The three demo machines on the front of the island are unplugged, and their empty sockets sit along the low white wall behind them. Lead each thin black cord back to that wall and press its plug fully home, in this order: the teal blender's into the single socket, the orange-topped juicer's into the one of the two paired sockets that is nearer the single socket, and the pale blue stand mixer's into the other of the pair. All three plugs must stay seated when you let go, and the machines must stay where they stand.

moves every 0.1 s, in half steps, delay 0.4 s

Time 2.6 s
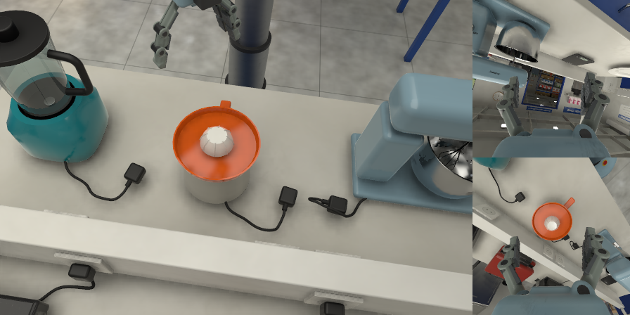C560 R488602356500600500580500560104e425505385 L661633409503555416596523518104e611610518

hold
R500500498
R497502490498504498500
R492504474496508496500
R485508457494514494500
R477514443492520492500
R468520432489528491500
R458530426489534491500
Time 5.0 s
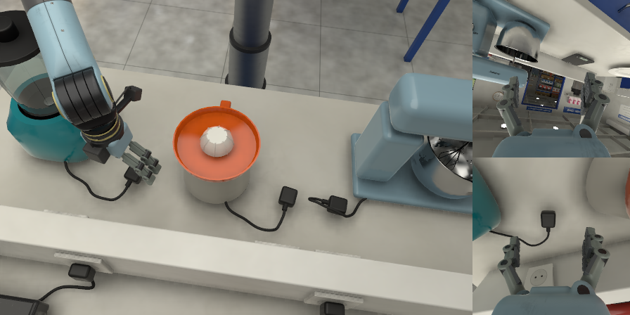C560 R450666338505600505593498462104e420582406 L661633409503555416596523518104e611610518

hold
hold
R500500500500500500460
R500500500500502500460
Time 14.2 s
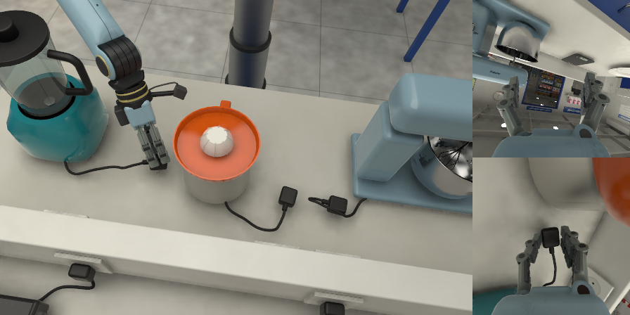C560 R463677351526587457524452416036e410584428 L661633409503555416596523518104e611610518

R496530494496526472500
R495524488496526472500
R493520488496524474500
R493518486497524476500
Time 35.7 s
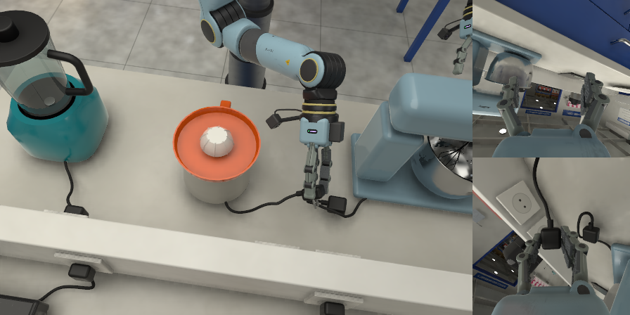C560 R544659322500565424555564554035e498646427 L661666409503555416596523518104e611643518

R481506487486522473500
R479506485486522473500
R477506485486522473500
R475508485486520471500
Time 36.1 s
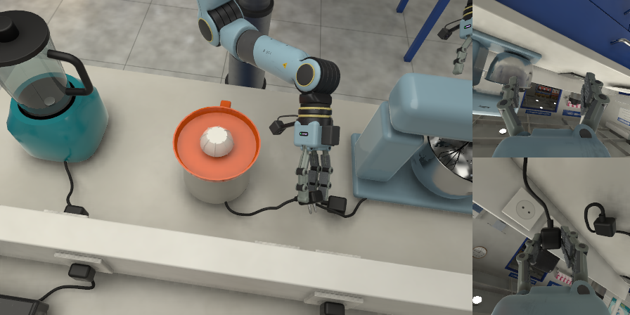C560 R542660319498556418575555536035e496647429 L661666409503555416596523518104e611643518

R475508485486520471500
R473508486486520471500
R473510486486520471500
R471510486486518471500
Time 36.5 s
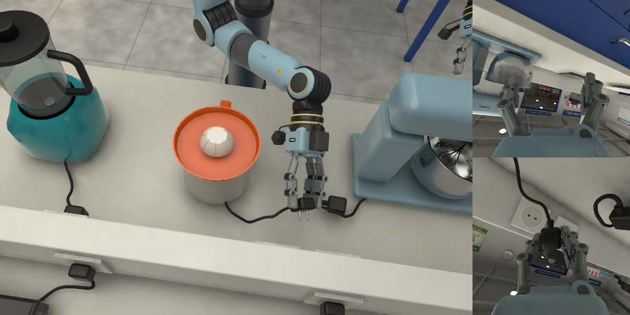C560 R538661316495548412589541518035e493648429 L661666409503555416596523518104e611643518

R471510486486518473500
R475508487489516477500
R481506489491512481500
R488502493493508486500
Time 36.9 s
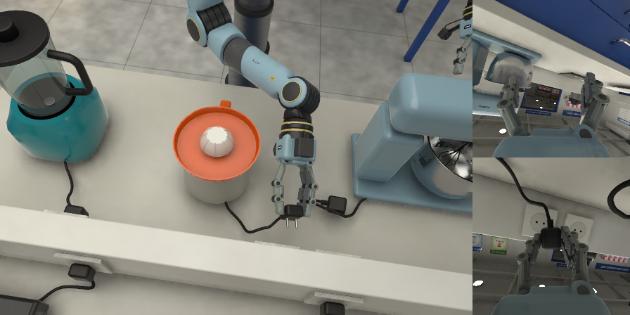C560 R532663312492539408598521501035e489648429 L661666409503555416596523518104e611643518

R492502498498506492500
R496500500
R498500500
hold
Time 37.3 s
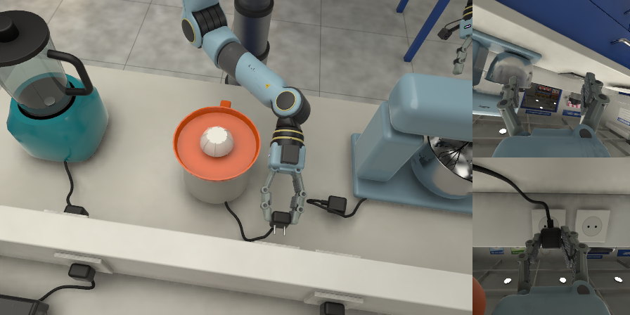C560 R527665309488532406599503489035e486649428 L661666409503555416596523518104e611643518

hold
hold
R498506498
R498512494
R497516488
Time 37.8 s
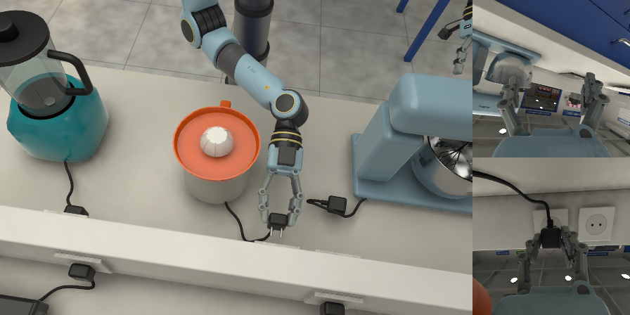C560 R526665309487531406599499486035e486649428 L661666409503555416596523518104e611643518

R499516486500500498500
R499512490
R498504494
R498500496
hold
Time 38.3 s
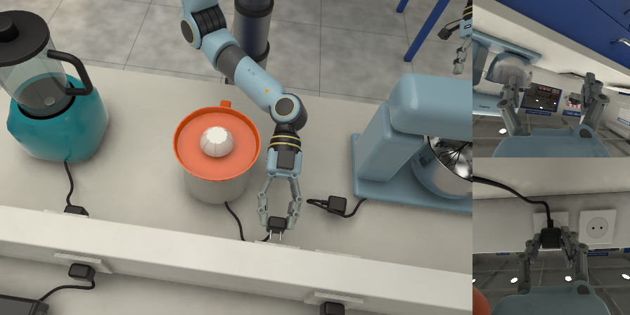C560 R526667307487531406599499486035e486648426 L661666409503555416596523518104e611643518

hold
hold
R498498500500502500500
R498498496
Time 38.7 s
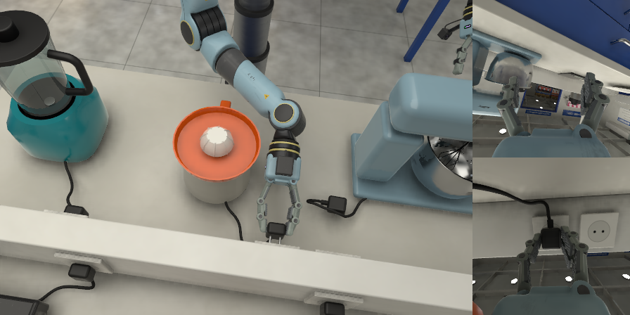C560 R526669305487531406599498486035e486648425 L661666409503555416596523518104e611643518

R497500488
R497500484
R497500486
R498500492
R498500494
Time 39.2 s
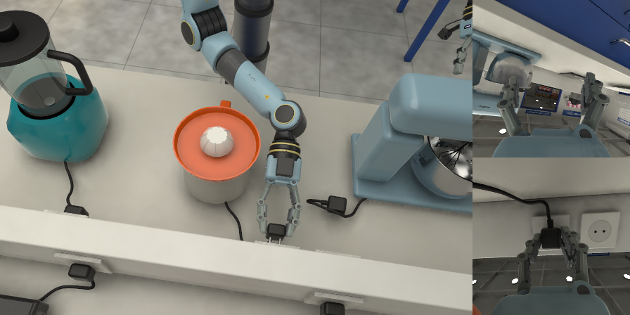C560 R525669304487531406599498486035e487648424 L661666409503555416596523518104e611643518

hold
hold
R497502490
R497502482
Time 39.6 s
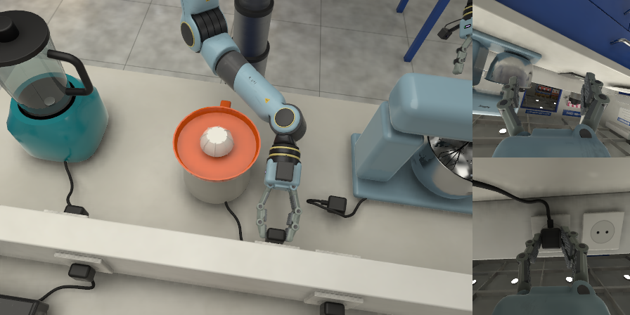C560 R525669302487531406599498486035e487647422 L661666409503555416596523518104e611643518

R497502476
R496502474
R496504474
R494504470
hold
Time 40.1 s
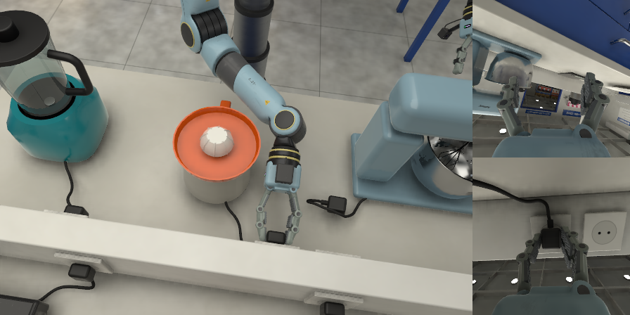C560 R525669301487530406599498485035e487646420 L661666409503555416596523518104e611643518

L500500496
R497502486
R498500494
R498500500
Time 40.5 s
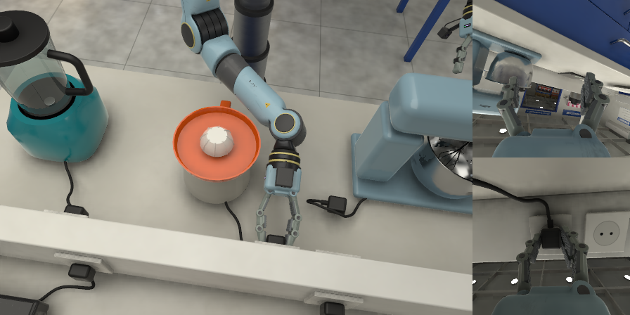C560 R525669299487530406599499486035e487646418 L661666410503555416596523518104e611643518

R498498506
R498498506
L498498502
hold
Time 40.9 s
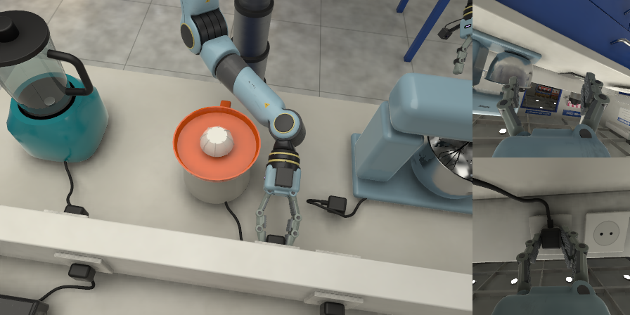C560 R525669299487530406599499486035e487646419 L662666409503555416596523518104e611643518

R498498508
R498498508500502500514
hold
hold
hold
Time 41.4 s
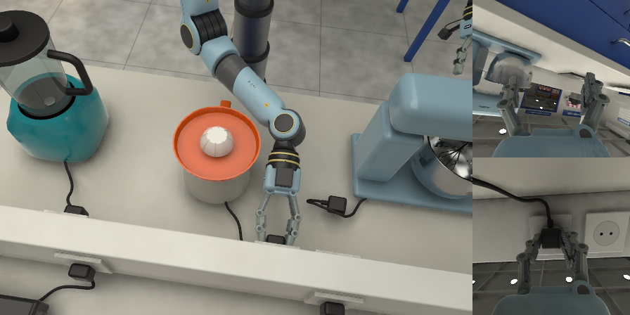C560 R525669299487530406599499486035e487646419 L661666409503555417596523518104e611643518

R502500500
R502498506
R503496518
R504494532502502498500
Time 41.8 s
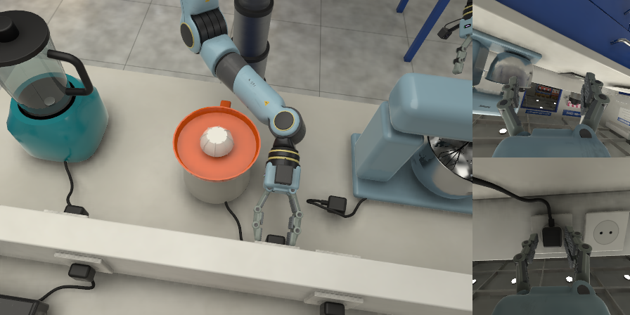C560 R524668300486530406599499485050e487646420 L661666409503555416596523518104e611643518

R504494540504504494500
R506496534507508488500
R506498526511514483500
R509498517515520477500
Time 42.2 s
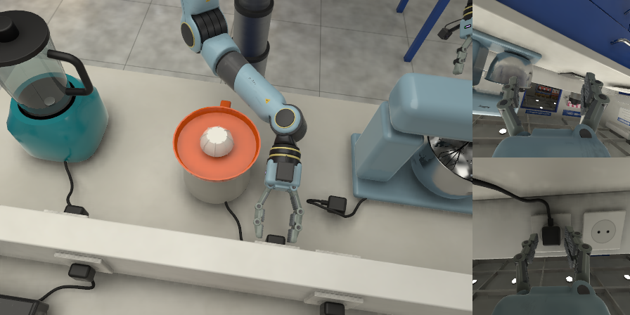C560 R525668303486531406599499485050e487647421 L661666409503555416596523518104e611643518

R511500513517522475500
R511500513517520475500
R511500515517520475500
R513498515517522475500
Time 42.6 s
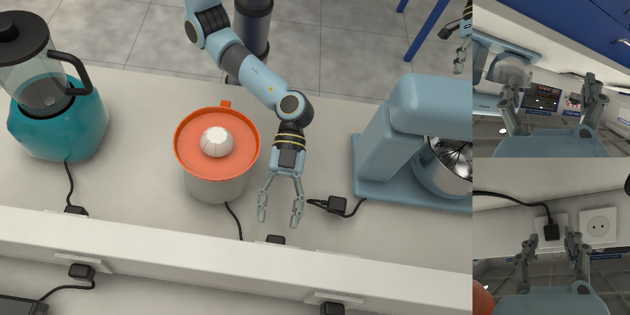C560 R527668310483538409597490477050e489648426 L661666409503555416596523518104e611643518

R515498515517522475500
R517500517517520475500
R517500517517520475500
R517498515517520475500
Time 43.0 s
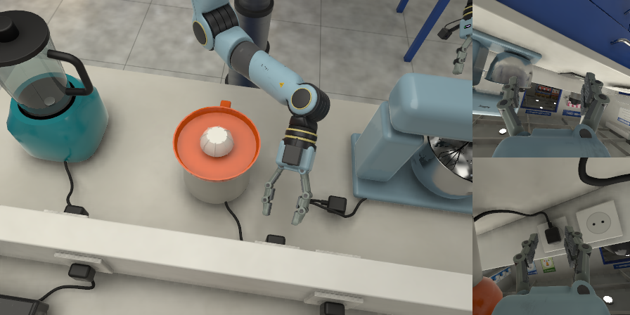C560 R529668313478553418588475460050e494646424 L661666409503555416596523518104e611643518

R517498515517520475500
R517500515519520475500
R519500515519520475500
R519500515517520475500
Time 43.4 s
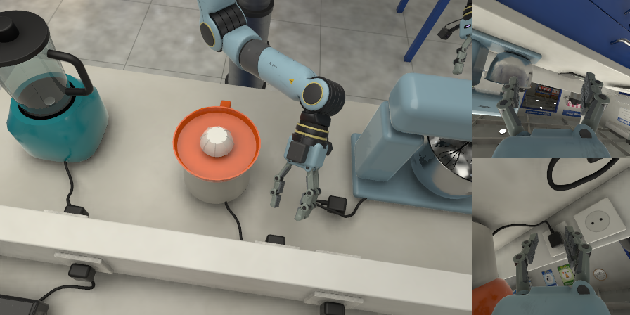C560 R533668316478566428575465444050e498644421 L661666409503555416596523518104e611643518

R521498517517520475500
R521500517519520475500
R521500515519520475500
R523500515519522475500
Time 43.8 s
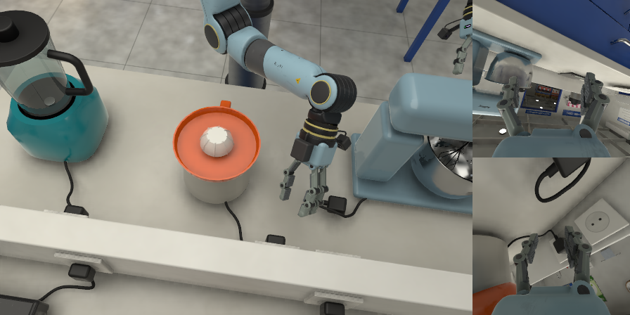C560 R537668319482578440558460429050e501642416 L661666409503555416596523518104e611643518

R523500515517522475500
R523500515517520475500
R523502515519520475500
R523502515519520475500
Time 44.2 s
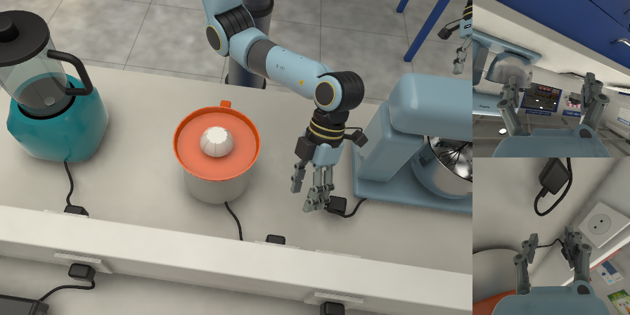C560 R542668323490588453538460417050e502640412 L661666409503555416596523518104e611643518

R523502513519520477500
R523502513517520477500
R525502513517522475500
R525504513519522475500
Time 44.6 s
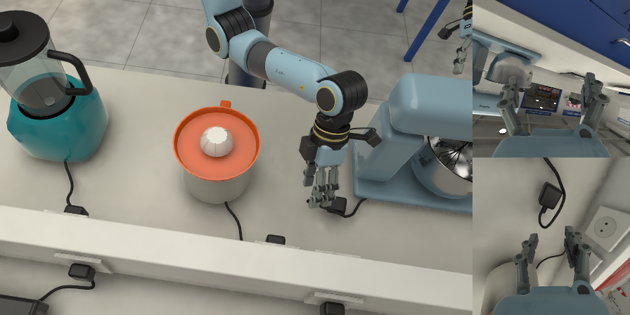C560 R547668326500594466517466407050e502637408 L661666409503555416596523518104e611643518

R523504511519520475500
R521506509517520475500
R519506509517522477500
R514506507517520479500
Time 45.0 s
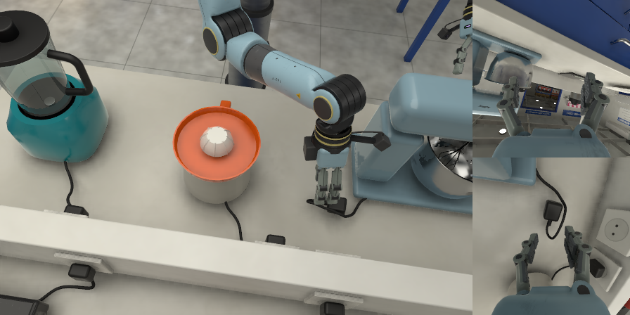C560 R553669328513596477497477403050e501636405 L661666409503555416596523518104e611643518

R512504505513516481500
R508504504509510487500
R504502502506506492500
hold
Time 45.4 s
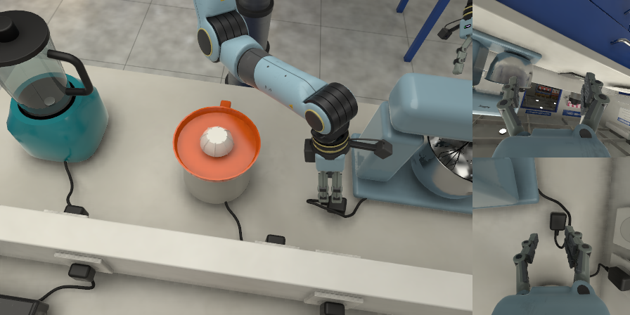C560 R557670330527595486478492403050e498635403 L661666409503555416596523518104e611643518

hold
R500498500500500500500
hold
hold
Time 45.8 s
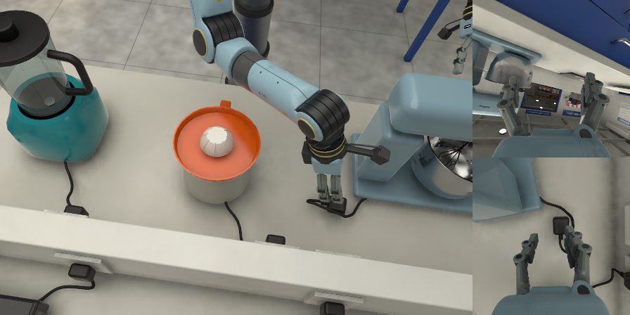C560 R559671331535593489471500404050e496636402 L661666409503555416596523518104e611643518

R504508502500498498500
R510516501498498496500
R510520499
R506520496
R499514490
R497504484
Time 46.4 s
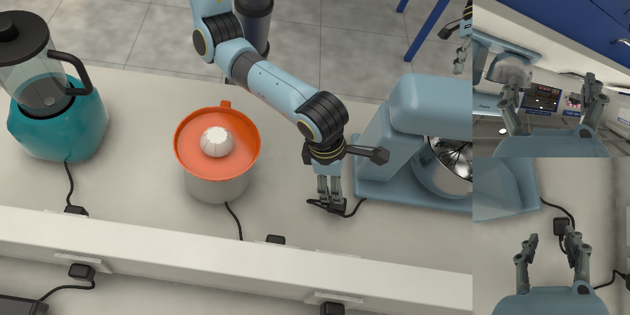C560 R560673331536593490472500404050e495636402 L661666409503555416596523518104e611643518

R495502480
R495504480500498502500
R499508482502500506500
R503508484503500510500
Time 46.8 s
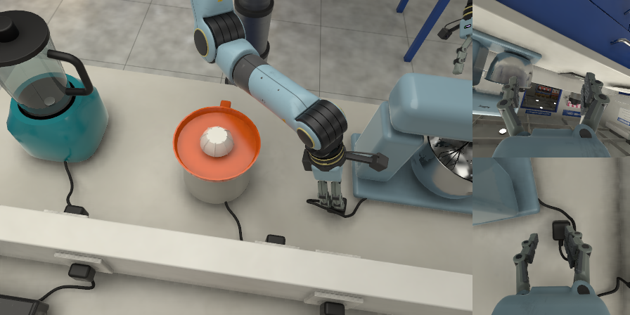C560 R561676329536593489472500404050e496636402 L661666409503555416596523518104e611643518

R508512492503500514500
R510514495503500518500
R510514499503500520500
R510510501505500518500
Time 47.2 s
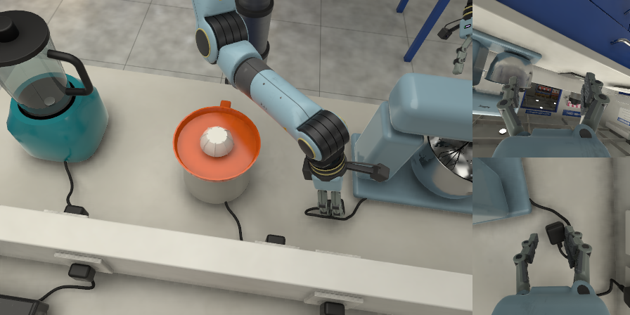C560 R560678325534594490472500404050e497633398 L661666409503555416596523518104e611643518

R506506500503500514500
R504502500501500510500
hold
hold
